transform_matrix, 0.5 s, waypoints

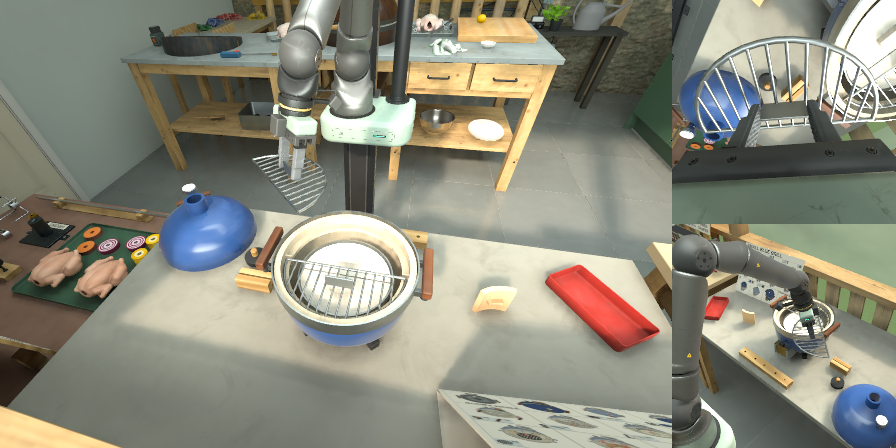R 574 -27 278, 19 -17 -97, 69 73 1, 54. Base. Camera 1109 231 644, -70 -21 -68, -25 97 -4
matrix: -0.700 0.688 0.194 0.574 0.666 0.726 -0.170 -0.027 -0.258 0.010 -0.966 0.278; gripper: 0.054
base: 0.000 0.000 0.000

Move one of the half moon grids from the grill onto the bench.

matrix: -0.487 0.863 0.134 0.537 0.834 0.505 -0.222 -0.085 -0.260 0.003 -0.966 0.198; gripper: 0.044
